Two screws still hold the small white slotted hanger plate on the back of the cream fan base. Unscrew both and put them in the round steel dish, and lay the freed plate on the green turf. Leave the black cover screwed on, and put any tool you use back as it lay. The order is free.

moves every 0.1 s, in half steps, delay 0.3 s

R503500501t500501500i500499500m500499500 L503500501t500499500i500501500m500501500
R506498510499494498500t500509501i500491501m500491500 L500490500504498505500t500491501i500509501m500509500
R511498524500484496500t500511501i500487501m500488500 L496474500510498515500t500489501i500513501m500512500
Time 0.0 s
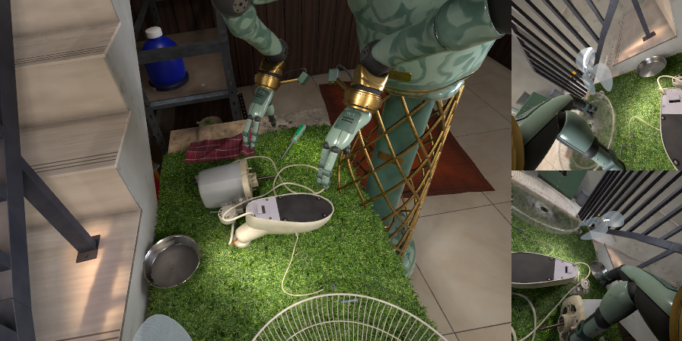C545 R494624408500600500440500420081t513490603i518589604m503590605e489539401 L530606357500600500560500580081t513510603i518411604m503411605e571531338

R518498540501470491500t500515501i500486501m500488500 L489456500518496525500t500485501i500514501m500512500
R524496557499458487500t500512500i500488500m500488500 L485440499526492533500t500488500i500512500m500512500
R529496566501452485500t500512500i500490500m500488500 L482430498530492538500t500488500i500511500m500512500
R530496568502452482500t500505500i500497500m500497500 L481428496530492540500t500488500i500510500m500512500
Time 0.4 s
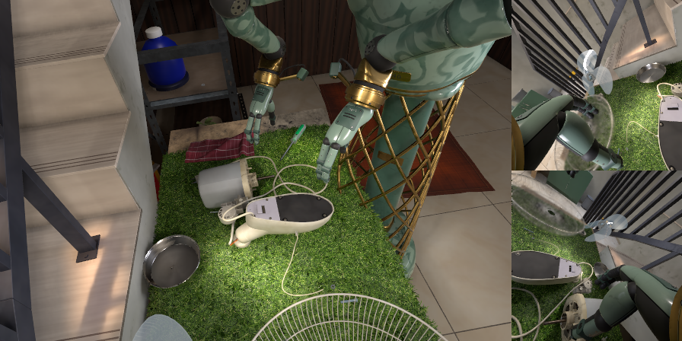C545 R496624413503600500451502413065t513500605i518577606m503579605e487541403 L528601357490599508558500581065t513500605i518423606m504421605e575528335

R530494568502452482500t501517498i500490499m500494499 L482430498531492542500t500488500i500512500m500512500
R530494568500450483500t500503500i500498500m500499500 L480432499531492542500t500499500i500501500m500501500e553514471
R529496566500450483500t501514498i500490499m500493499 L480432499532492539500t501490498i500507498m500503499e548520475
R529496566502452484500t500495500i500503500m500498500 L480432499532492539500t500498500i500503500m500504500
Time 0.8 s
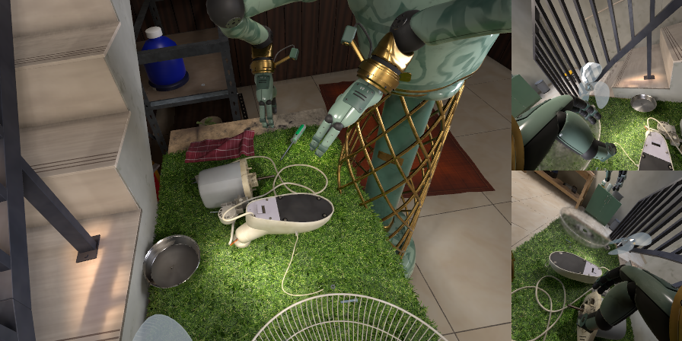C545 R503623428515599504486506401045t513512605i518568606m503570605e484548409 L523585357460587529554497584038t513486605i518436606m504435605e589526328

R529494566502452484500i500503500m500499500 L478432500530492540500t500496500m500505500
R529494566502452482500t499492501 L478434500530492540500t499499501m500504501
R529496566500452483500 L479434502531490542500t500491498i500506498m500502499
R529496566501450485500 L479434502531490542500t502480494i500513496m500506498
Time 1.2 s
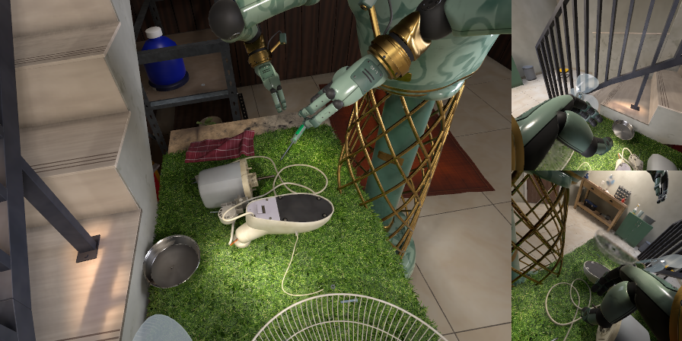C545 R509621443525596512525505403037t513516604i518565605m503566605e484556413 L517568358435562544550492586028t513481604i518441605m504440605e598530323

R529496566502450484500 L479434502530492540500t500501500i500499500m500501500
R529496564502452484500 L479434502530492540500t500506502
R529496564501452485500 L477434502531492542500t499511503e480546499
R531496563501452485500 L475434503531492542500i500497501
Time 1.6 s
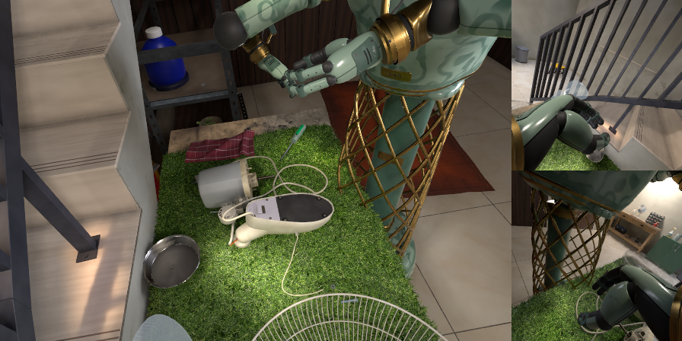C545 R516620458530593523559500420042t513512605i518567605m503566605e485563416 L511552358418528550548486587009t514468602i518450603m504444604e599536322

R528496556501458487500 L479442502526492535500
R521496543502468489500 L486456503521494526500
R514498525502480493500 L494474502513496517500
R505500509
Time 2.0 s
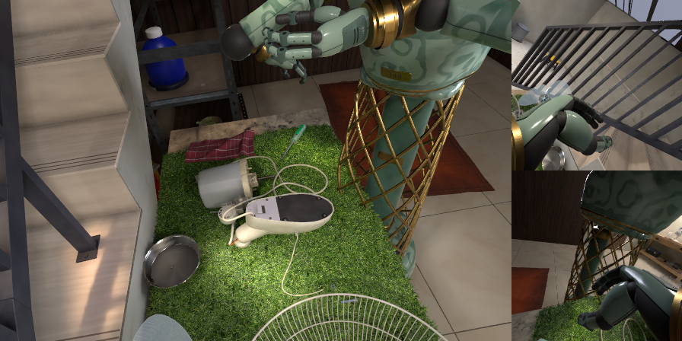C545 R522619472531589534583492445042t513512605i518567605m503566605e487569417 L505537358412492547548480586025t513479605i518442606m504442605e594543322

L504498500501500502500
R503500501500500500500
L503500501
hold
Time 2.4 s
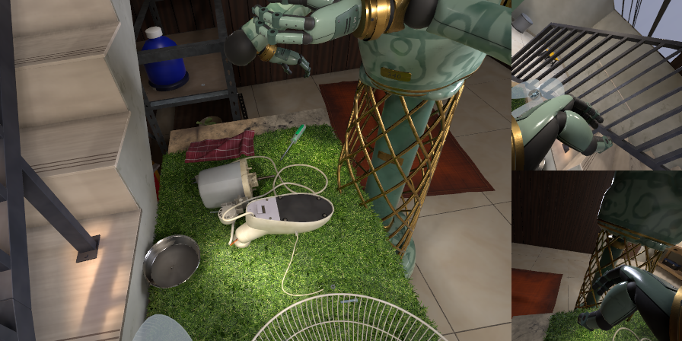C545 R523619475531588537588489453042t513512605i518567605m503566605e488571417 L504533358412483545548478585025t513479605i518442606m504442605e592545323

hold
R506500500
hold
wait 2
R503504501e505508496 L503502501
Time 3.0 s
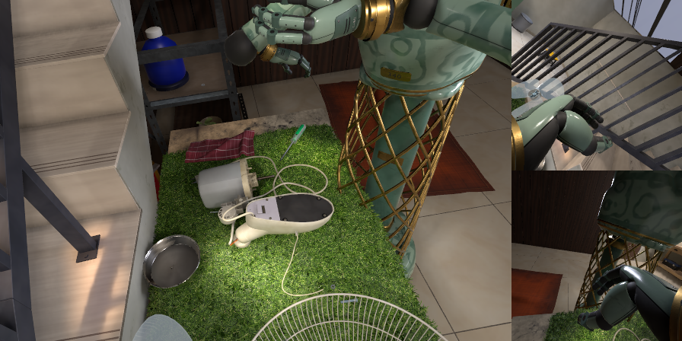C545 R523619475531588537587489453042t513512605i518567605m503566605e488571417 L503533358412483545548478585025t513479605i518442606m504442605e592545323

R503512501e505516496 L503512501e498516501
R502522499e501524497 L504522500e498528501
R502532499e499532496 L504532500e498534501
R503540501e499540498 L504542499e498542501
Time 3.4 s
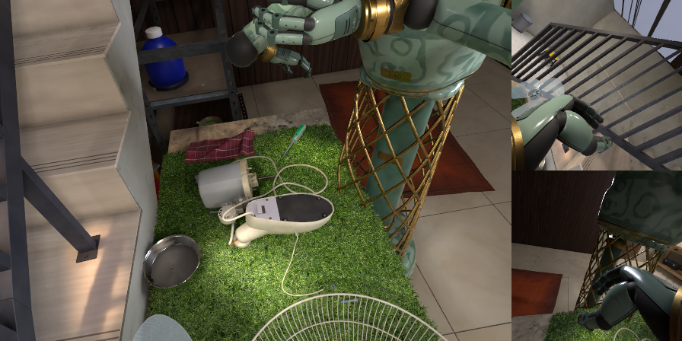C545 R523621475531588537588489453042t513512605i518567605m503566605e489573417 L503535358412483545548478585025t513479605i518442606m504442605e592547323

R503548501e502546499 L502550499e498548501
R502554499e504548499 L503554501e498552501
R502548499e502544499 L503548503e498546501
R503540501e499540498 L504540500e498542501
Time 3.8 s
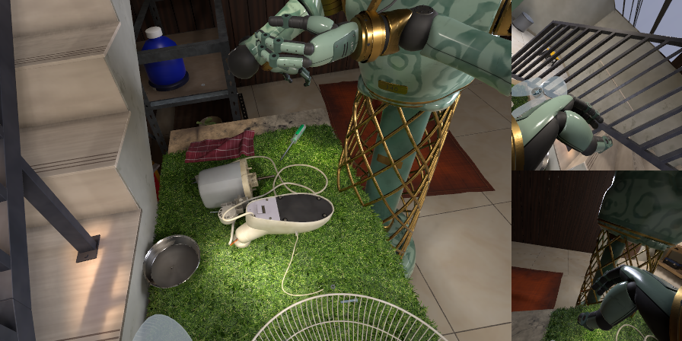C545 R523630475531588537588489453042t513512605i518567605m503566605e489582417 L503544358412483545548478585025t513479605i518442606m504442605e592556323

R503540501e499540498 L504538500e498542501
R503542501e501542497 L504540500e498542501
R503542501e501540497 L503542501e498542501
R503538501e499538498 L503538501e498538501
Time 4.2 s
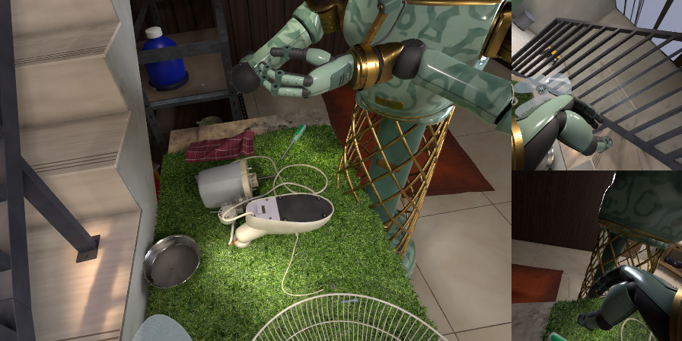C545 R523640475531588537587489453042t513512605i518567605m503566605e489591417 L504554358412483545548478585025t513479605i518442606m504442605e592566323

R502538499e499538498 L503538501e498538501
R502540499e501540497 L503540501e498540501
R503540501e501540497 L504540500e498542501
R503538501e499540498 L504538500e498540501
